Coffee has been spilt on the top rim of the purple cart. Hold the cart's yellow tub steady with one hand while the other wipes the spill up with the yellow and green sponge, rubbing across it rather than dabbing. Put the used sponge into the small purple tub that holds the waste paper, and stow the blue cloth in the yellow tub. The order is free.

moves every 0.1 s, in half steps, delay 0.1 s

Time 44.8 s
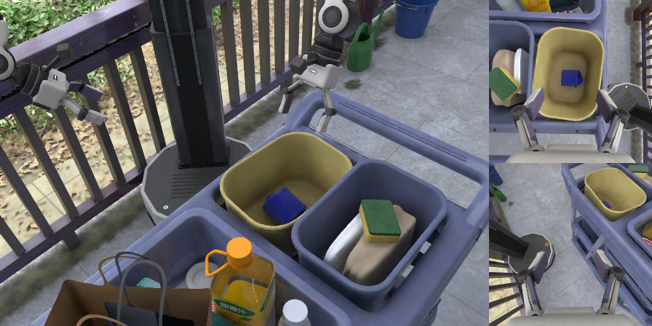C545 R415649446570568522530500405080e375553486 L526655434466587464427500568088e540547506

hold
hold
hold
hold
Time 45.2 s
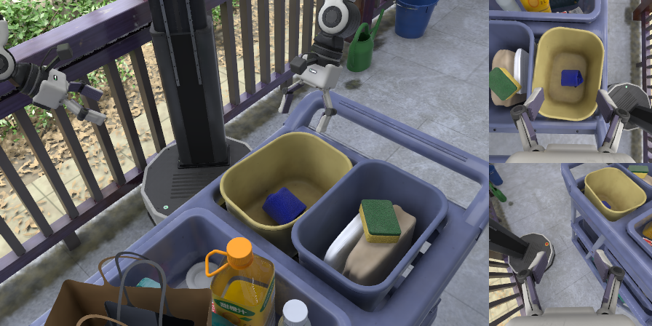C545 R415649446570568522530500405080e375553486 L526655434466587464427500568088e540547506

hold
hold
hold
hold
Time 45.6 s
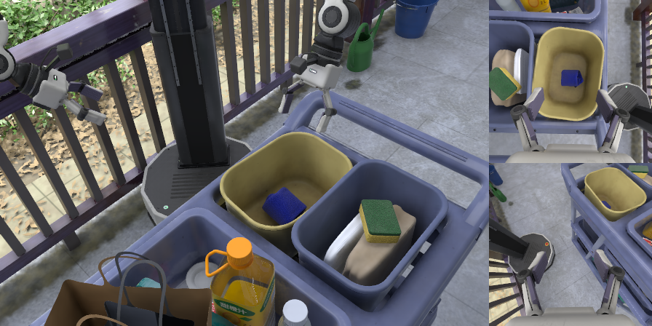C545 R415649446570568522530500405080e375553486 L526655434466587464427500568088e540547506

done
